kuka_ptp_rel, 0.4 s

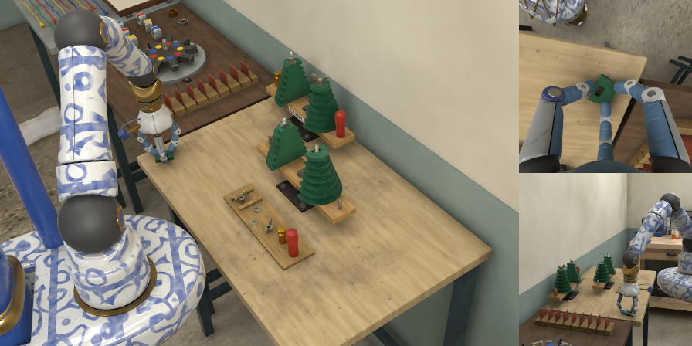R joints -81 44 -7 97 8 39 -20, 183 476 14, 0 0 -100, 1 100 0, 31, tips 0 -25 146, 19 11 146, -20 12 146. Torso joints 535. Base. Camera 257 -822 1040, 10 74 -67, 97 -21 -10

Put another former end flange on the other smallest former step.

PTP_REL {A1 2.53, A2 -4.45, A3 0.13, A4 0.99, A5 -1.25, A6 3.52, A7 -3.05}
GRIP(16.5)
